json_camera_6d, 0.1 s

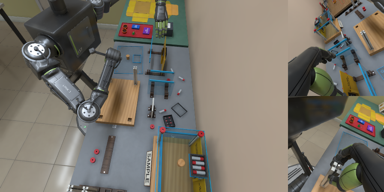R -228 -190 961, -34 50 79, 4 -84 55, 16, tips 16 30 124, 24 61 125, 6 60 125, -10 42 56, -22 41 51. L 82 -407 964, -2 62 79, -4 -79 62, 96, tips 15 12 123, 21 -106 124, 4 -106 125, -13 -107 122, -28 -104 102. Base. Camera 892, 3 -55 -83
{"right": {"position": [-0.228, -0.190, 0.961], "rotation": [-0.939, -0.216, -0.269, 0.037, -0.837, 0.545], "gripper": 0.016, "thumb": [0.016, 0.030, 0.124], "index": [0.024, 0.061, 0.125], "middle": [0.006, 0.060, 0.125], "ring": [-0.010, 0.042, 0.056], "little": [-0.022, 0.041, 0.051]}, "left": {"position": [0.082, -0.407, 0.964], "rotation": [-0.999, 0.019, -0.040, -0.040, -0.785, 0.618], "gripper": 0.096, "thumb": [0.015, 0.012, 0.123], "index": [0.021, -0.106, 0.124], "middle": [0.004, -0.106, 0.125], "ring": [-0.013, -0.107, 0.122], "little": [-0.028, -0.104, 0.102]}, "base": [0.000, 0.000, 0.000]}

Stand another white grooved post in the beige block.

{"right": {"position": [-0.228, -0.189, 0.961], "rotation": [-0.938, -0.217, -0.271, 0.037, -0.839, 0.542], "gripper": 0.001, "thumb": [0.017, 0.049, 0.118], "index": [0.022, 0.053, 0.122], "middle": [0.005, 0.048, 0.120], "ring": [-0.010, 0.043, 0.056], "little": [-0.021, 0.041, 0.051]}, "left": {"position": [0.082, -0.406, 0.963], "rotation": [-0.999, 0.019, -0.039, -0.039, -0.786, 0.617], "gripper": 0.096, "thumb": [0.015, 0.012, 0.123], "index": [0.021, -0.106, 0.124], "middle": [0.004, -0.106, 0.125], "ring": [-0.013, -0.107, 0.122], "little": [-0.028, -0.104, 0.102]}, "base": [0.000, 0.000, 0.000]}
